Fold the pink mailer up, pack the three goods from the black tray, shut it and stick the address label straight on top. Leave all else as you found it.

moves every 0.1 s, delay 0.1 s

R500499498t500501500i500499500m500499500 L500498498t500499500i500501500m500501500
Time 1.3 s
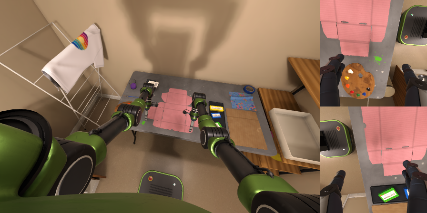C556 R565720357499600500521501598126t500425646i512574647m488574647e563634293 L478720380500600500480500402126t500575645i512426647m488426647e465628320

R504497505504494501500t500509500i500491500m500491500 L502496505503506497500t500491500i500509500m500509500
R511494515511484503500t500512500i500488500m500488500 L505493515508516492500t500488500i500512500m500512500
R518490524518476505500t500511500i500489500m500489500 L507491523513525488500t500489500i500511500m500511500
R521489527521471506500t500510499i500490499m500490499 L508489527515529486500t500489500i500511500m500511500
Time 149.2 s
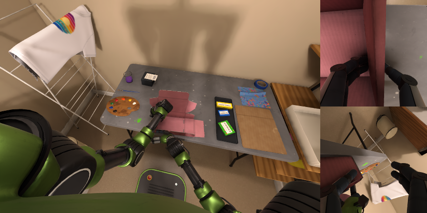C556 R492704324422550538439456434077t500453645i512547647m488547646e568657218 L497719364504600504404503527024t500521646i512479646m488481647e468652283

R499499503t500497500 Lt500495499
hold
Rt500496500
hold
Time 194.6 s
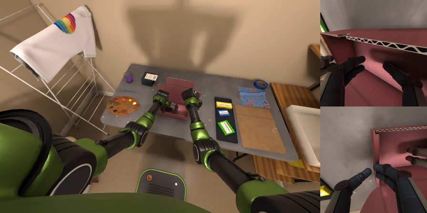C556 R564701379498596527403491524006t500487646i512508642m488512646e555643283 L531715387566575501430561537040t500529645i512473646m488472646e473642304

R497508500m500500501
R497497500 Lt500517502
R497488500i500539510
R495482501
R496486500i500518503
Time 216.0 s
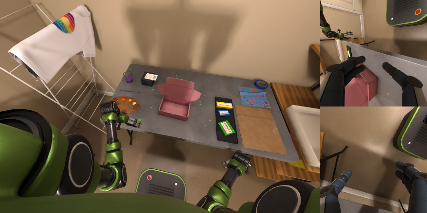C556 R630737284497600500404497471099t500441646i512557646m488557647e552657225 L462692336575564485440576524039t500529645i512473646m488472646e450658257

hold
hold
hold
hold
R500499500
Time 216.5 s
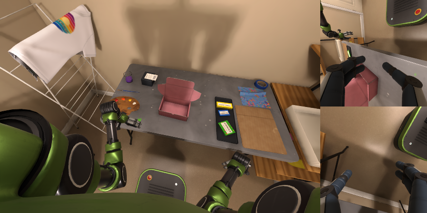C556 R630738284498600500404498471099t500441646i512557646m488557647e552657225 L463692336575564485440576524039t500529645i512473646m488472646e451658257

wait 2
R500497499 L500498499
R500493499e500493500 L500493499e500493501
R500485499e500486500 L500486499e500486501
R499478499e500478500 L499477499e500478501
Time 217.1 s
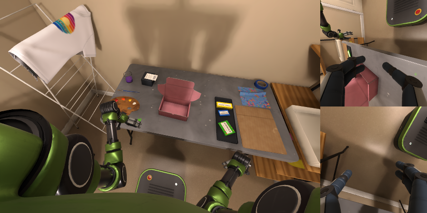C556 R631737284498600500404498471099t500441646i512557646m488557647e552658225 L463692336575564485440576524039t500529645i512473646m488472646e451658257

R499471499e499475499 L499471499e500475501
R499468499e499474499 L499467499e500474502
R500469499e499474499 L500469499e500474502
R500472499e500474500 L500472499e500474501
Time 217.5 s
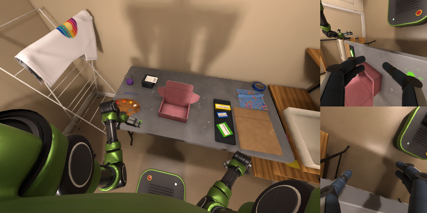C556 R630736284498600500404498471099t500441646i512557646m488557647e552658224 L462690336575564485440576524039t500529645i512473646m488472646e451659258

R500474499e500474500 L500474499e500474501
R500474499e500474500 L500474499e500474501
R500474500e500474500 L500475499e500474501
R500475500e501474500 L500475499e500474500
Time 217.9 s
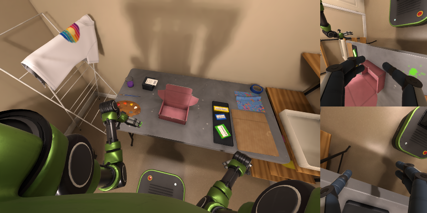C556 R630735284498600500404498471099t500441646i512557646m488557647e551658224 L462690336575564485440576524039t500529645i512473646m488472646e450659258

R500475500e501474500 L500475499e500474500
R500475499e500474500 L500475499e500474500
R500474499e500474500 L500474499e500474501
R500477499e501474500 L500477499e500474500
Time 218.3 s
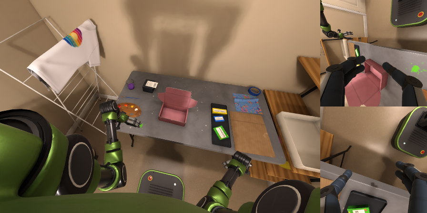C556 R631736284498600500404498471099t500441646i512557646m488557647e552658224 L463690336575564485440576524039t500529645i512473646m488472646e450659258

R500483499e501477501 L500483499e500476500
R500491499 L500491499
hold
hold
